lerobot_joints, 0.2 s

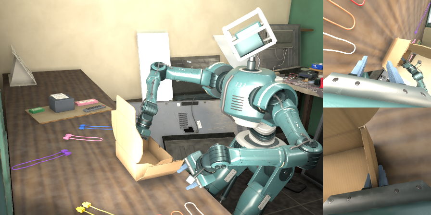R joints 97 32 -116 98 69 -58 73, 541 -133 818, 39 2 -92, 4 -100 -1, 9. L joints 56 67 -56 87 -62 71 -152, 495 301 892, 16 -69 -70, 24 -67 71, 55. Torso joints 323. Base. Camera 1025 1261 1516, -39 -87 -31, -92 40 3
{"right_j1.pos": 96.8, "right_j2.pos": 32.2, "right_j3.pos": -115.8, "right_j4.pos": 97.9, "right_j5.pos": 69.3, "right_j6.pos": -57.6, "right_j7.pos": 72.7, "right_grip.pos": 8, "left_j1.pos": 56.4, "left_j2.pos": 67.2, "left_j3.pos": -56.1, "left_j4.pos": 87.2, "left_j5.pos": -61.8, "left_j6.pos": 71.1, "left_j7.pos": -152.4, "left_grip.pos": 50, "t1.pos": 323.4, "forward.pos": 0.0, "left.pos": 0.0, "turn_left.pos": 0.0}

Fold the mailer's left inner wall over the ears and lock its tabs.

{"right_j1.pos": 95.1, "right_j2.pos": 31.9, "right_j3.pos": -117.0, "right_j4.pos": 97.4, "right_j5.pos": 65.3, "right_j6.pos": -56.1, "right_j7.pos": 75.6, "right_grip.pos": 6, "left_j1.pos": 52.6, "left_j2.pos": 64.6, "left_j3.pos": -56.8, "left_j4.pos": 87.0, "left_j5.pos": -61.7, "left_j6.pos": 66.2, "left_j7.pos": -154.2, "left_grip.pos": 50, "t1.pos": 322.5, "forward.pos": 0.0, "left.pos": 0.1, "turn_left.pos": 0.0}
